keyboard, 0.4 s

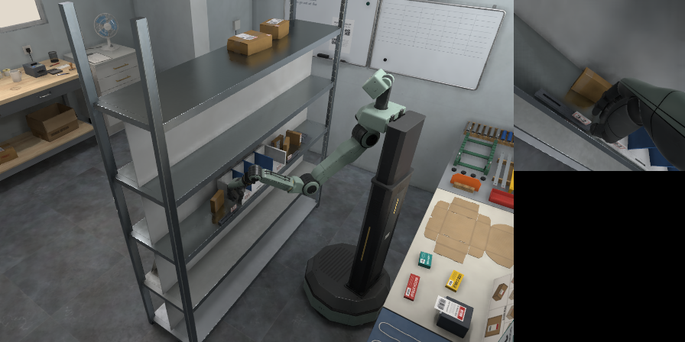R -105 1355 1610, 4 100 6, -83 0 56, 17, tips 19 38 149, 31 74 150, 8 74 150, -14 48 80. Base. Camera 1440, 0 58 81, 100 -1 0

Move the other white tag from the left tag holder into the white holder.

> a17 f27 s9 k1
